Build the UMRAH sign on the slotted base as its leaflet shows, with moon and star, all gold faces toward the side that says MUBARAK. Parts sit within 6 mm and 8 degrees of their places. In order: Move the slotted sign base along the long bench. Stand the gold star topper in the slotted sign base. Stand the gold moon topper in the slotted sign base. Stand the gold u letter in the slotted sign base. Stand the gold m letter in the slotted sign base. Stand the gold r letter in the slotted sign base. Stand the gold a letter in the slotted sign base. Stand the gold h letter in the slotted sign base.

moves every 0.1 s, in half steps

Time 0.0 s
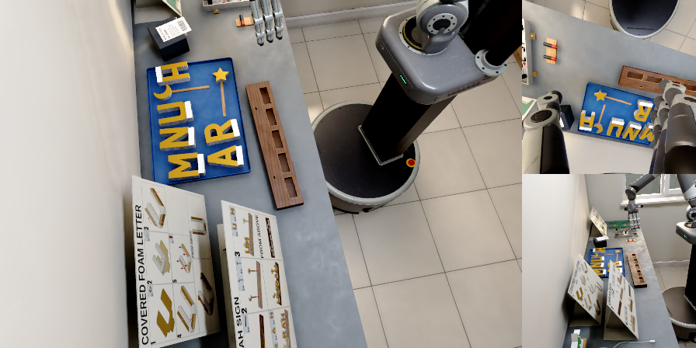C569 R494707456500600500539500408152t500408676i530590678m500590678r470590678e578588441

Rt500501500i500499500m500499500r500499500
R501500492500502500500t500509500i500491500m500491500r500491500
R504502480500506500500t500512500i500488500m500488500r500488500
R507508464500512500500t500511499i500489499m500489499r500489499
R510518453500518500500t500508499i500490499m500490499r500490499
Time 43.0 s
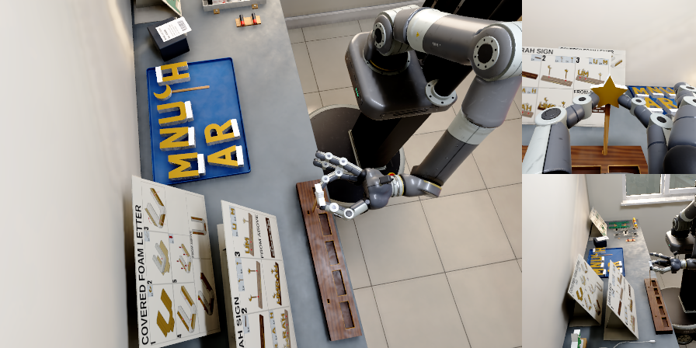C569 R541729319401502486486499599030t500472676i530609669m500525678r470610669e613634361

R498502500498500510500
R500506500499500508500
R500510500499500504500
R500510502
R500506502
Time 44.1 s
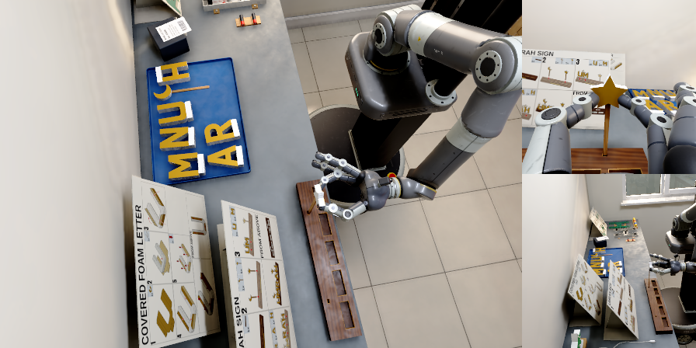C569 R541732319401497486486500599030t500472676i530609669m500525678r470610669e616639357

R496506501
R500508500
R500508500
R500508500
hold
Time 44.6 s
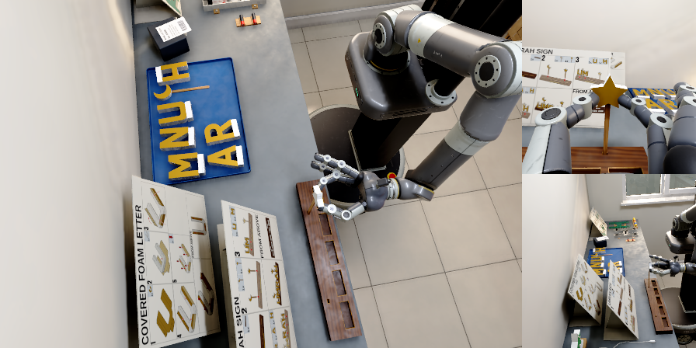C569 R540734319401497486486500599030t500472676i530609669m500525678r470610669e617641356

hold
hold
R500506502
R500512502
R500514500
R500514500
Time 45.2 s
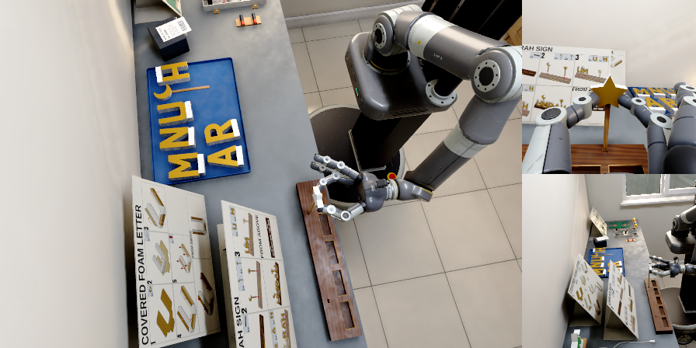C569 R541736319401497486486500599030t500472676i530609669m500525678r470610669e617643355

R500514500
R500514500
R500510500
R500508502
hold
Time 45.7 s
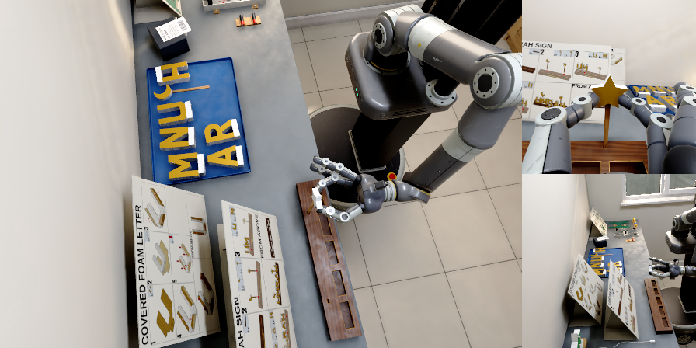C569 R541739319401497486486500599030t500472676i530609669m500525678r470610669e618646353

R500500500
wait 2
Rt500502500m500496499
R500498502t500501500m500499500e494500499
R507498503t500499500m500501500e492498499
R514500502t500498500m500502500e492498499
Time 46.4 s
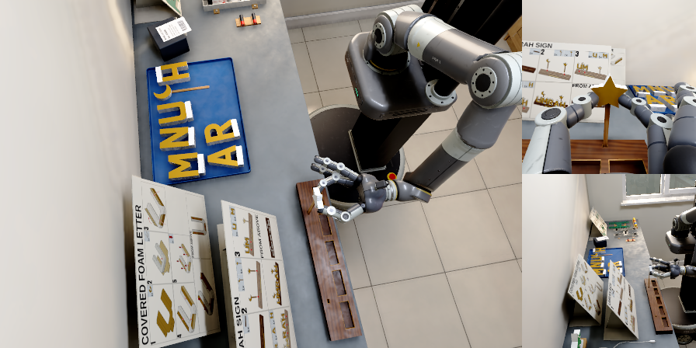C569 R542739320401497486486500599032t500471676i530609669m500526678r470610669e617645353

R529500504t500496500m500503500e496500499
R539498506t500495500m500504500e507498503
R544496507i500507495m500506500r500507495e509498505
R546494507i500511492r500511492e503498504
R537494504i500512491r500512491e505498503
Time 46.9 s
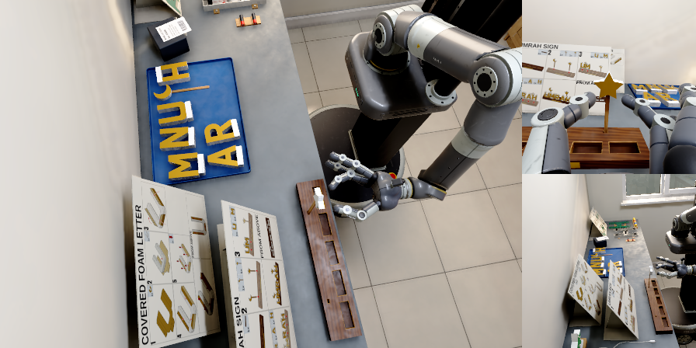C569 R553738321401498486486500599043t500466676i530617663m500532678r470617663e617644354

R527496504i500509493r500509493e510500502
R514498502i500506495
Rr500503497
Rr500501499
Rr500501499
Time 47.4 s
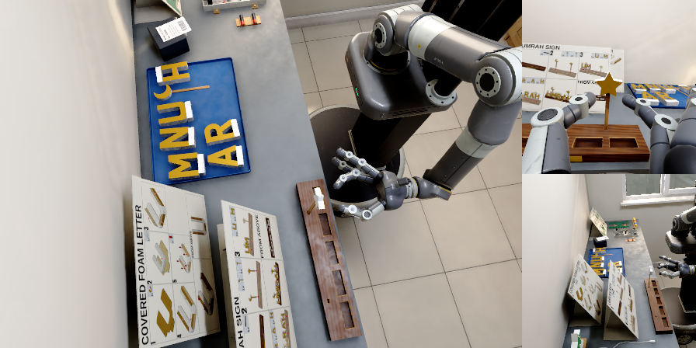C569 R555738321401497486486500599044t500465676i530624657m500533678r470622659e619644354

R500496502t500505500m500495500
R502486502t500506500m500494500
R504472501
R500452500t500504499i500499501m500495499r500501499
R490436498t500501500i500501500m500499500r500502498
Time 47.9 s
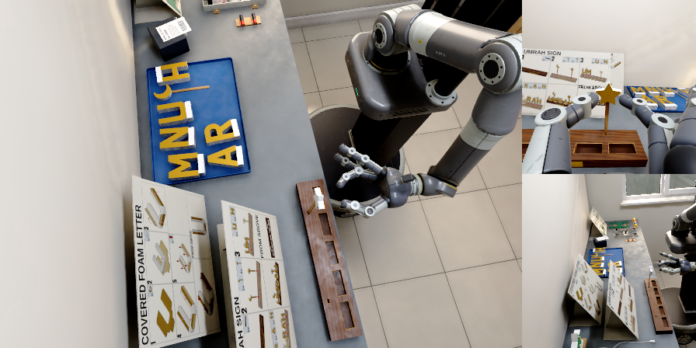C569 R556732321401497486486500599033t500471676i530624657m500527678r470623659e618638358

R467426495501500496500
R442424493503498491500r500503497e430426555
R418434494504498489500
R404450496504498487500
R399468501504496485500
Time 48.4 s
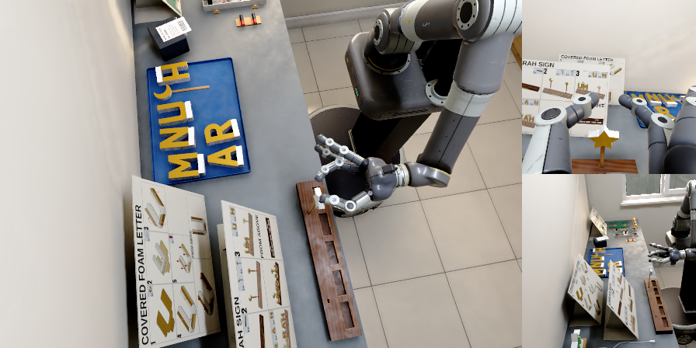C569 R538714320401506485485498599033t500471676i530624658m500527678r470622659e601620373

R396482506504496483500
R395492514503496481500
R396502520503494479500
R397510526501494478500
R397516530501494478500
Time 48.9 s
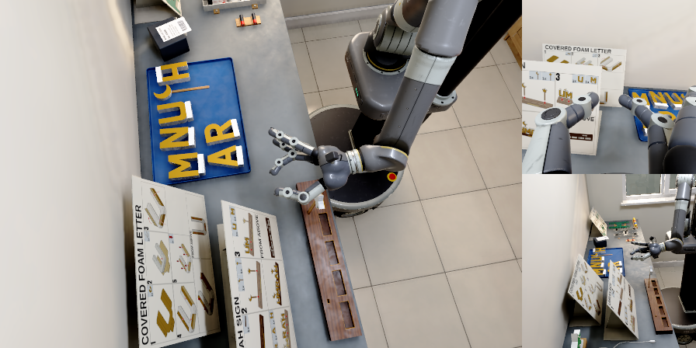C569 R509712324405524482481499598033t500471676i530624658m500527678r470622659e585612387

R400520536501494478500
R403524541500494476500
R406528547500494476500
R409528552502492475500
R411532556502492473500
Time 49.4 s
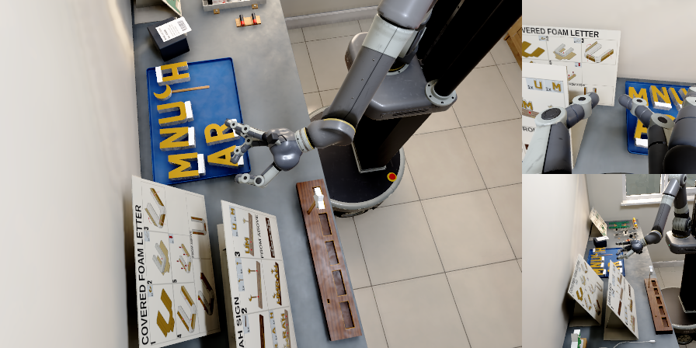C569 R480720337414545477476502597033t500471676i530624658m500527678r470622659e575608398

R414532560502492473500
R416534561506490473500
R419534565508490472500
R422534571510490472500
R424536572512488472500
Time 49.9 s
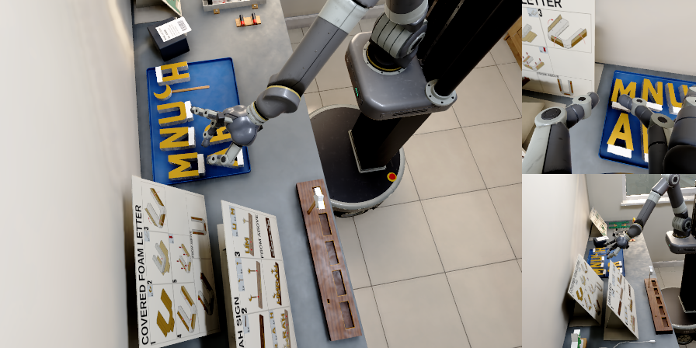C569 R460729353428564474469503595033t500471676i530624658m500527678r470622659e564609406

R426536574514488472500
R429534578516490471500
R431532577518490471500
R433532577520488473500
R435532581520490473500
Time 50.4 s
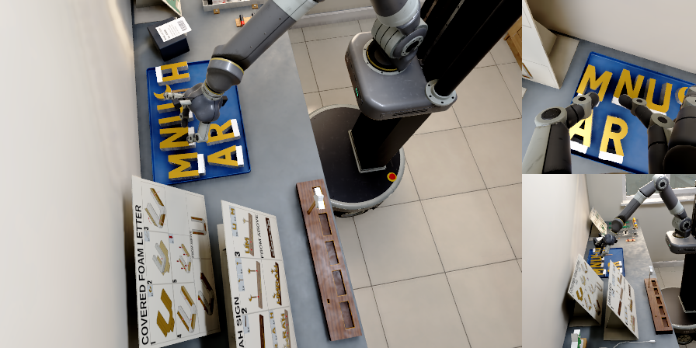C569 R440740376453586481458497591033t500471676i530624658m500527678r470622659e547616408

R438532582518492473500
R440532582516492475500
R442532582517492477500
R444532585517492477500
R444532585515494479500
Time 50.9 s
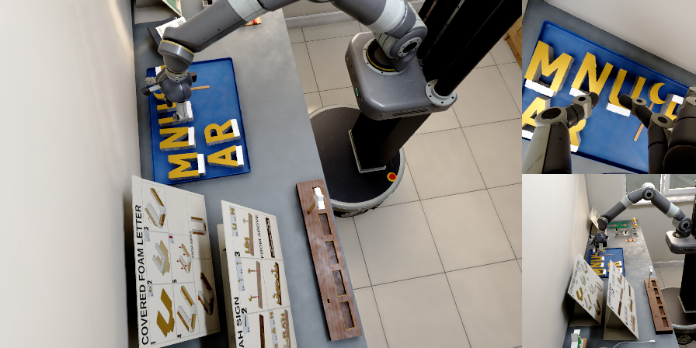C569 R424749400476597493450494586033t500471676i530624658m500527678r470622659e528630409

R447532587513496480500
R449534587511496482500
R452534584510496484500
R459534577506496487500
R467532564505498491500
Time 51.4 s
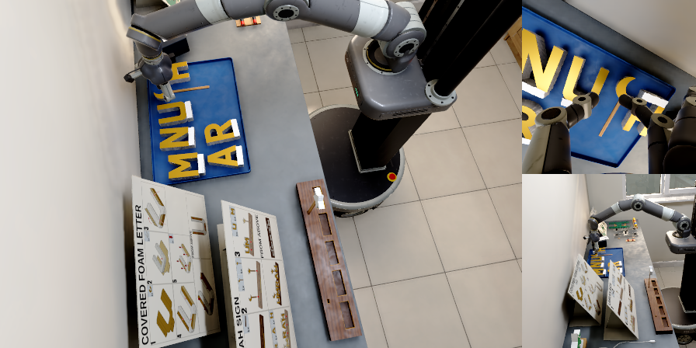C569 R411758423492600501445495584033t500471676i530624658m500527678r470622659e510651416

R475530548503498495500
R484526529504500497500
R494522513502500498500
R499512504
hold
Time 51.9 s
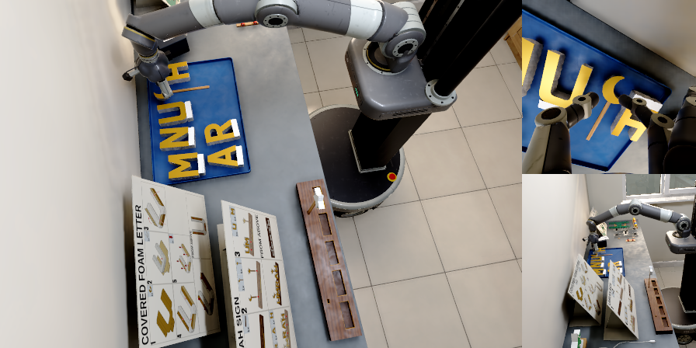C569 R409764429495600502445495583033t500471676i530624658m500527678r470622659e505661420

hold
R500500500
hold
R500506500
R500510500
R500514500
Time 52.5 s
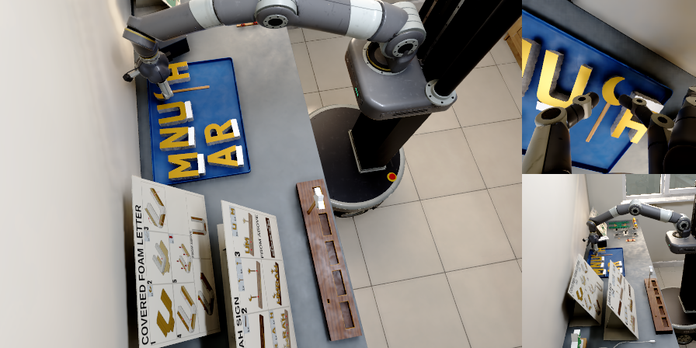C569 R409765429495600502445495583033t500471676i530624658m500527678r470622659e505662420

R498514500
R498514500
R500512500500502502500
R502514500
R500514498
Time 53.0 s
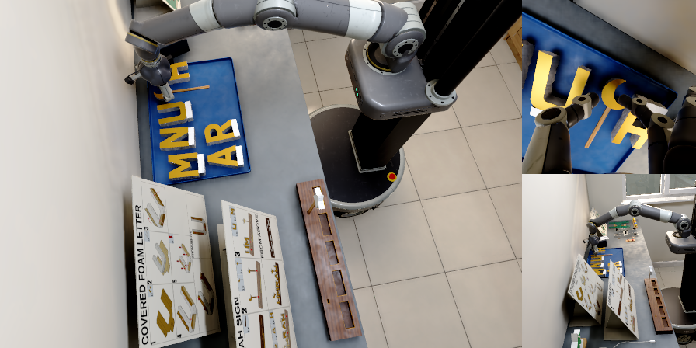C569 R408769429494600503445494584033t500471676i530624658m500527678r470622659e504663420

R500514498
R500514500
R500512500
R500512502
R500508500
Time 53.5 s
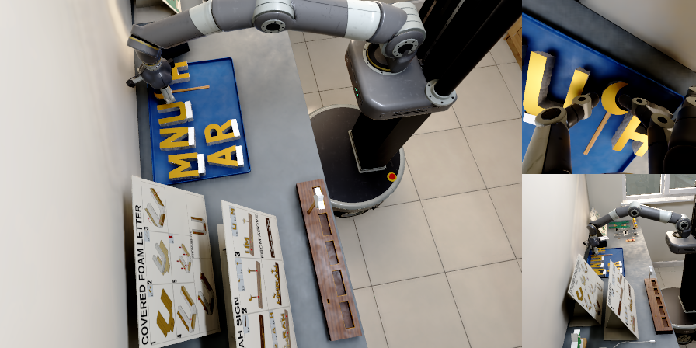C569 R408773429494600503445495584033t500471676i530624658m500527678r470622659e503665420

R500506500
Rt500505500m500495500r500503497
hold
Rt500505500m500494500
Rt500506500m500494500r500503497
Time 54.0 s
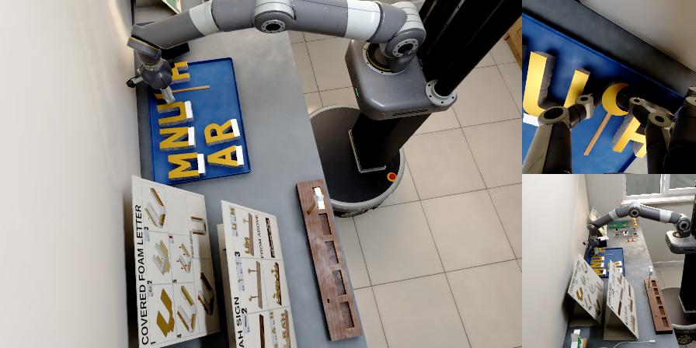C569 R408773428494600502445495584023t500475676i530624658m500522678r470621660e503666420

Rt500505500m500494500
Rt500502500m500498500
Rt500503499i500499500m500495498r500502498
Ri500497502r500499500
Rt500505499i500496503m500493498r500498501
Ri500498501m500494498r500499501
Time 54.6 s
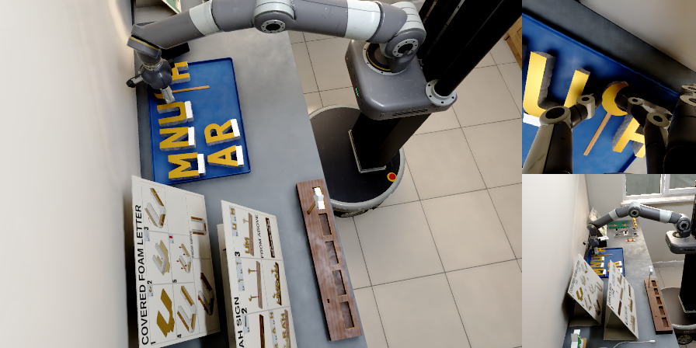C569 R408773429494600502445495584020t500477676i530617664m500519678r470617663e503666420

Ri500501499r500501500
hold
hold
R500496502i500503497r500497502
R500488502r500495503
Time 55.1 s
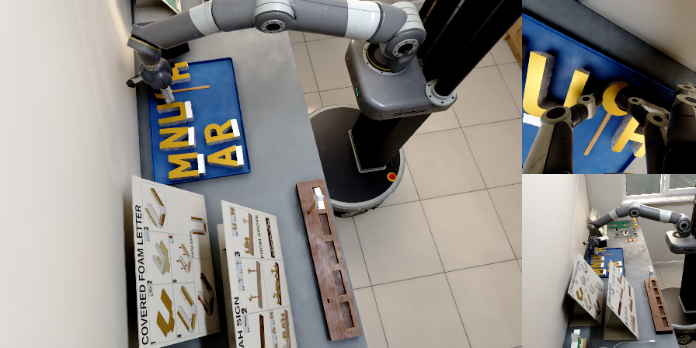C569 R408773429494600503445495584019t500477676i530613667m500520678r470617663e503665420

R500474500
R502462500r500495503
R504450499
R506444501
R506444501
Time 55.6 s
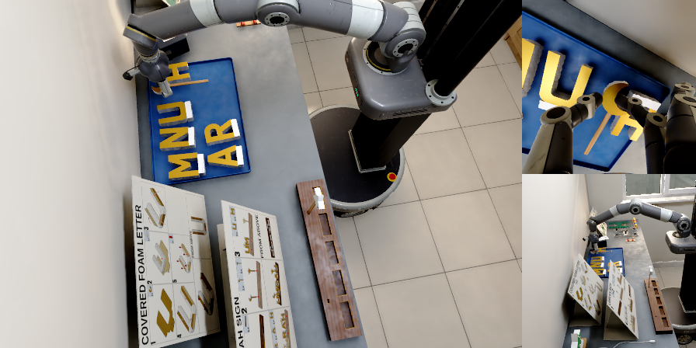C569 R409763429493600503445494584019t500477676i530611668m500520678r470611667e506659420

R506450501
R506462501
R504472501
R504486499
hold
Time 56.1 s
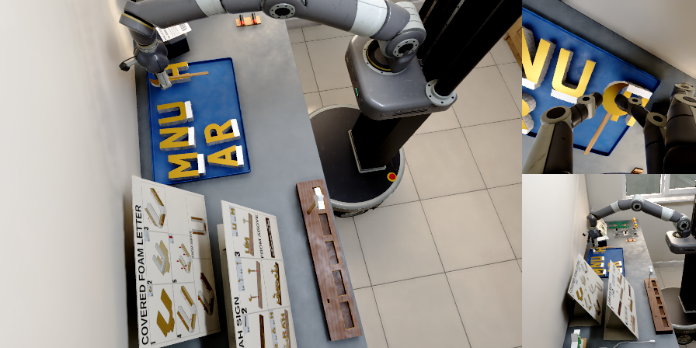C569 R410752429494600503445494584019t500477676i530611668m500520678r470611667e509653420

R500500500
hold
hold
hold
R505490495t500506498i500505497m500491497r500497502
R513478490t500507497i500502499m500490496r500494504
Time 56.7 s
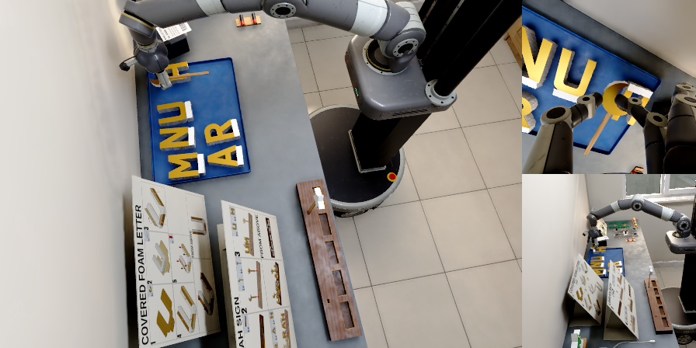C569 R411751428494600502446495584019t500477676i530613667m500520678r470609668e509652419

R527468478i500499500r500492505
R543464463i500496502r500492505
R557460449i500495503m500490497r500492505
R568456439i500492505r500493504
R573458434i500492505
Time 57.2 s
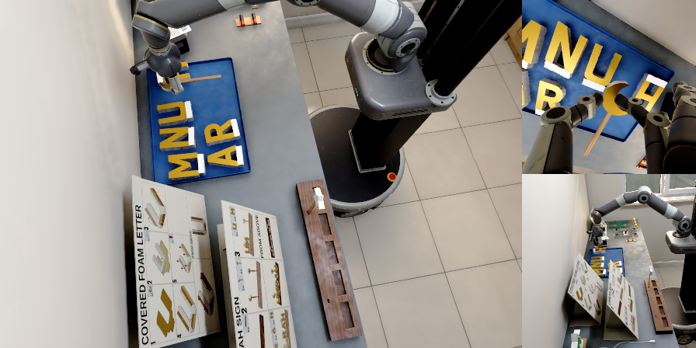C569 R426740415493600502445494584018t500478676i530606671m500520678r470598675e521637413

R573460432
R573462432i500495502
R574464430
R574464430i500497501r500498500
R572464430i500495502
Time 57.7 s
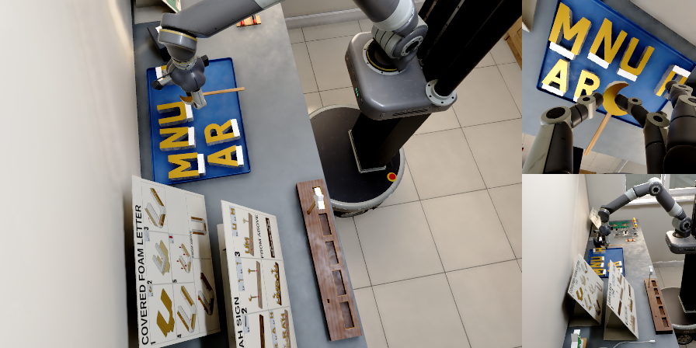C569 R446730396493600502446494584018t500478676i530599674m500520678r470595676e539622406

R572464430
R572464430
R572466426
R572466426
R572468426
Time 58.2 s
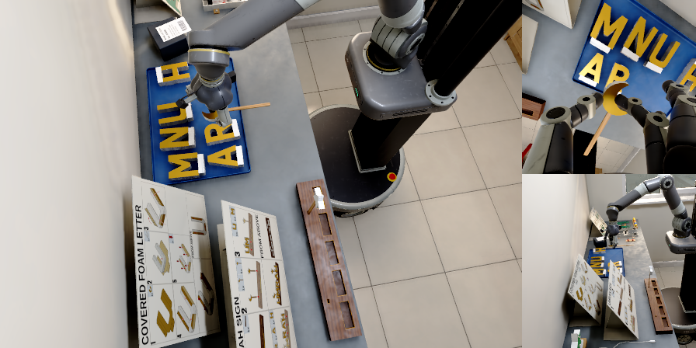C569 R466720376493600503446494584018t500478676i530595676m500520678r470595676e555613404

R572468428
R572468428498500502500
R570468427499500508500
R572470426498498512500
R573470424498498516500
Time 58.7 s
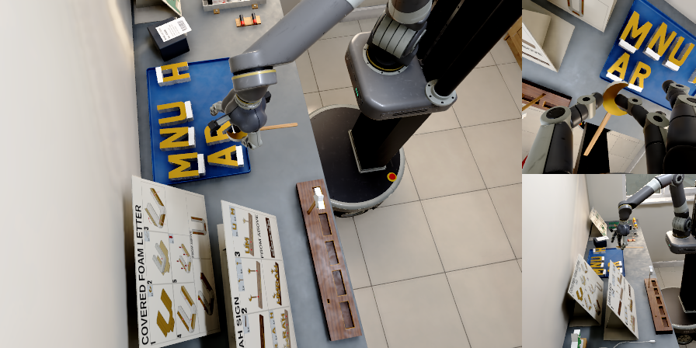C569 R485712356485599501446491583018t500478676i530595676m500520678r470595676e570607406

R573470424499498518500
R571472424499498520500
R571474424499498522500
R573476424498498525500
R573476422498498525500
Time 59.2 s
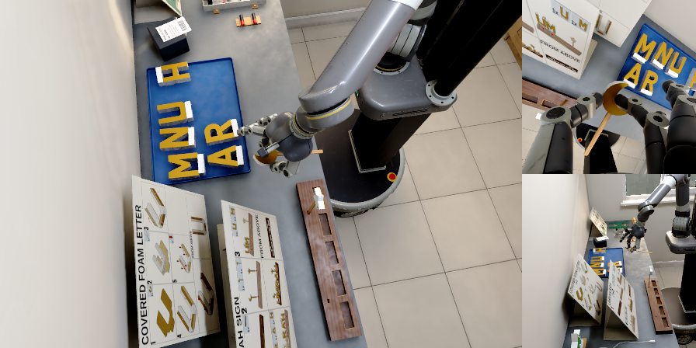C569 R505704334464593500448480583018t500478676i530595676m500520678r470595676e583604409

R571478422500498526500
R571480420500496528500
R572482418498496529500
R571484420496496529500
R568486419497496531500
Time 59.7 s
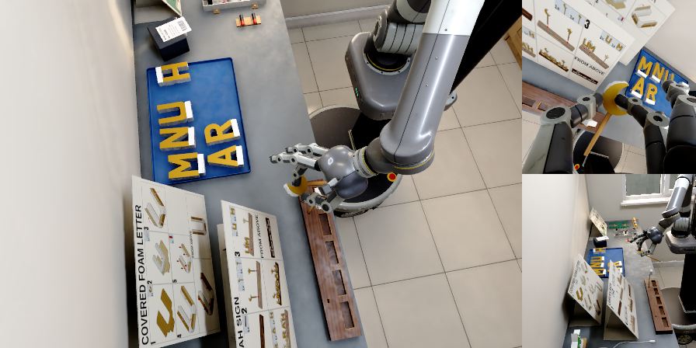C569 R524698312440580497452467581018t500478676i530595676m500520678r470595676e589605403

R568490419495498531500
R570492416493498531500
R568496417491496534500e547530434
R564500417489498534500
R564504415489498534500
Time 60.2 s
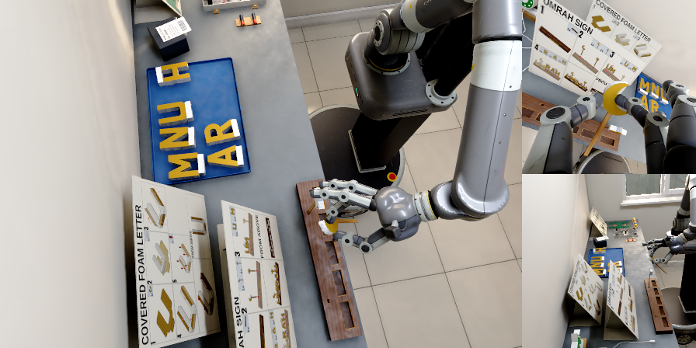C569 R543696288419558490462461584018t500478676i530595676m500520678r470595676e600612386

R559510412489498534500
R557520410489500532500
R553528411489500532500e553582413
R543540412490500530500e543592412
R534552416492500528500e531602414
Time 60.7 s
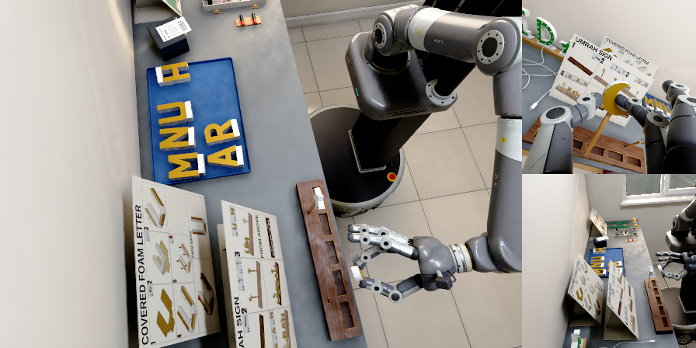C569 R556702266407534486473459587018t500478676i530595676m500520678r470595676e614632362

R519566424494498525500e518608420
R504576437493498523500e514610431
R487576455495498519500
R477568471496498515500
R475556484498498510500
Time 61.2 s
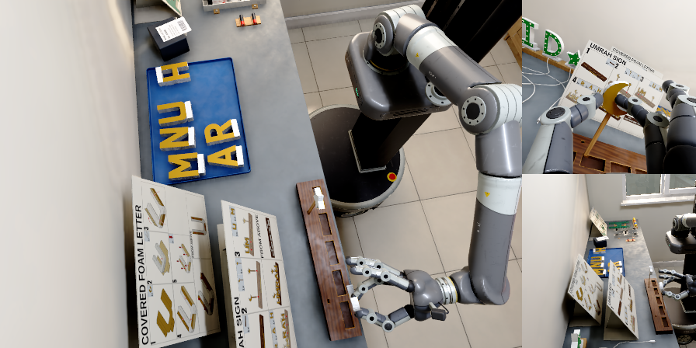C569 R556721249402514485481460589018t500478676i530595676m500520678r470595676e618660345

R476546491499500506500
R481532497501500504500
R488520498
hold
hold
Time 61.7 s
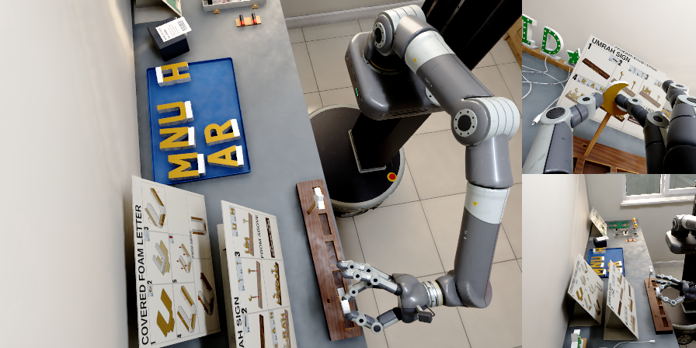C569 R553728248402511485482459589018t500478676i530595676m500520678r470595676e617667342

hold
hold
hold
R500502500499500504500
R500504500497502509500
R500506498498502510500
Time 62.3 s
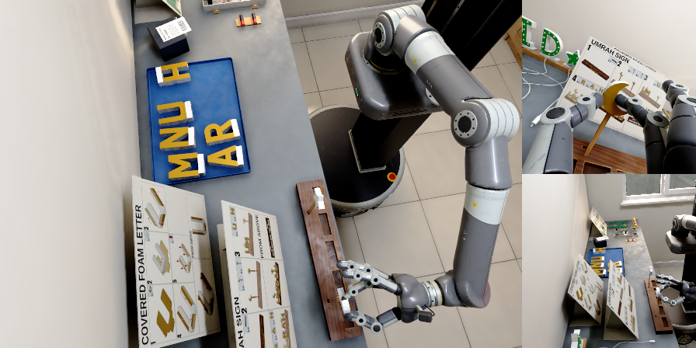C569 R553728248401508485483459590018t500478676i530595676m500520678r470595676e618669342

R500504498498502512500
R498504500498504512500
R500504500498504510500
R500504498498502510500
R500504498498502510500
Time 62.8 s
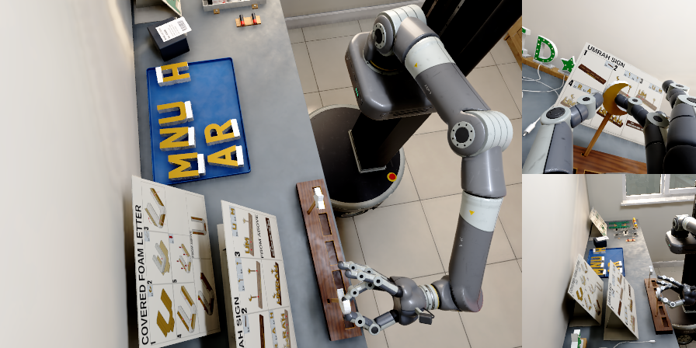C569 R553729248401497488490460591018t500478676i530595676m500520678r470595676e620678340

R500508500499502508500
R500510500
R500508500
R500504502
R500504502
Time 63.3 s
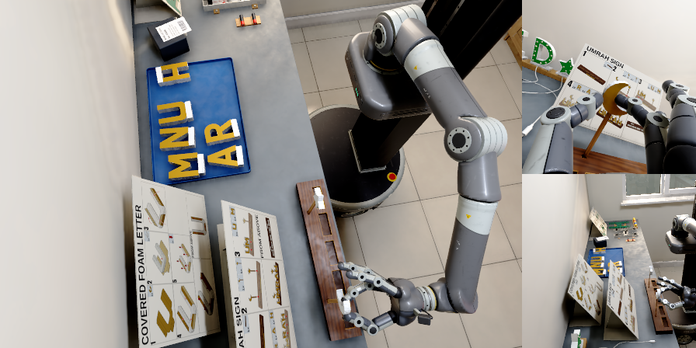C569 R553731248401494489492460591018t500478676i530595676m500520678r470595676e621683339

hold
hold
Rm500489496
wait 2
R498502502
R498504502
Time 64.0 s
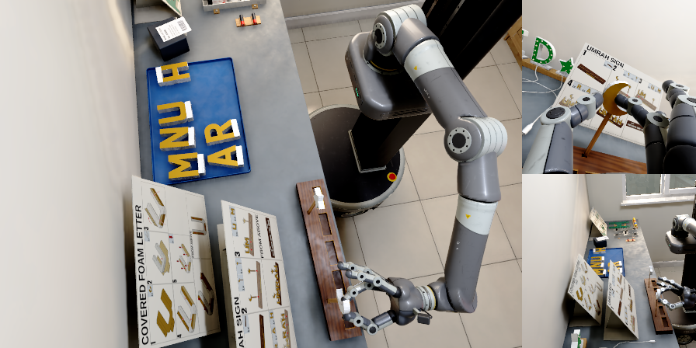C569 R553732248401494489492460591018t500478676i530595676m500520678r470595676e621683339

R500506500
R500508500
R500508500
hold
R500500502
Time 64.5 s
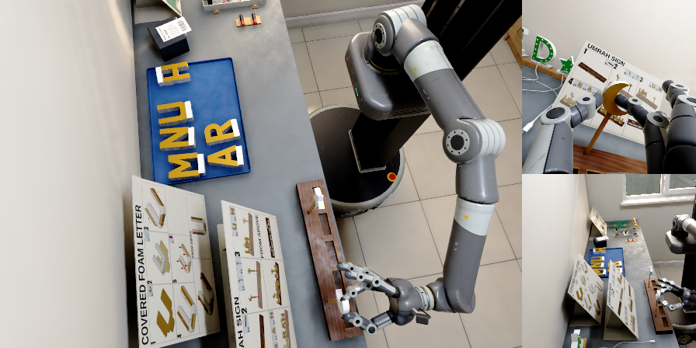C569 R553733248401494489492460591018t500478676i530595676m500520678r470595676e621685339

hold
hold
R500506500
R500512500
R498514500
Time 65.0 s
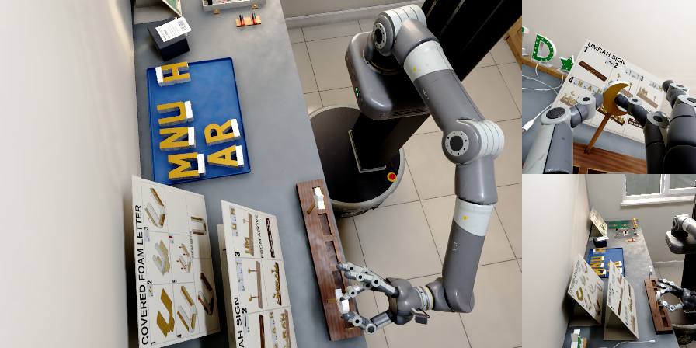C569 R553735248401494489492460591018t500478676i530595676m500520678r470595676e621686339

R498514500
R500514502
R500514502
R500510500
R500506500
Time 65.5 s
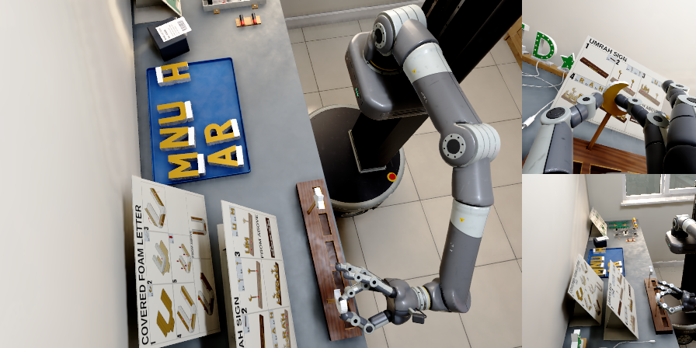C569 R553739248401494489492460591018t500478676i530595676m500520678r470595676e620689338

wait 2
Rt500503499m500494498
Rt500501500m500499500
Rt500498500m500502500
Rt500497500m500503500
Rt500496500m500503500
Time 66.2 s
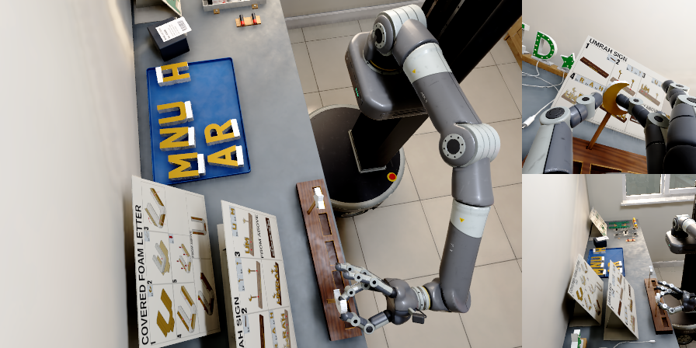C569 R553739248401494489492460591021t500477676i530595676m500522679r470595676e620689338

Rt500493500i500509496m500506500r500508496
Rt500495500i500517491r500516491
Ri500517491r500517491
Ri500516489r500519488
Ri500514490r500515489
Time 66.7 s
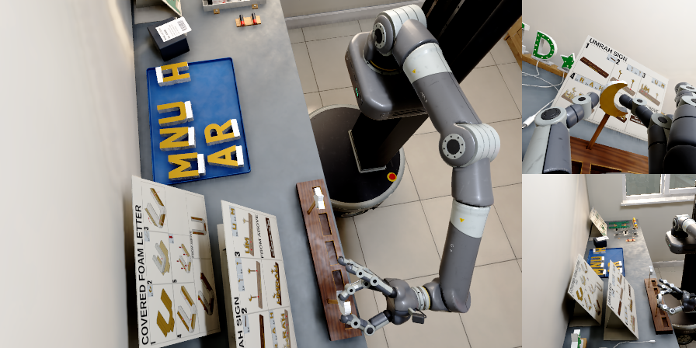C569 R553739248401494489492460591034t500471676i530611668m500528679r470610668e620689338

R504498501i500511491r500511491
R510500502i500508494
R521500503m500500499
R533500505i500502498r500502499
R543498505
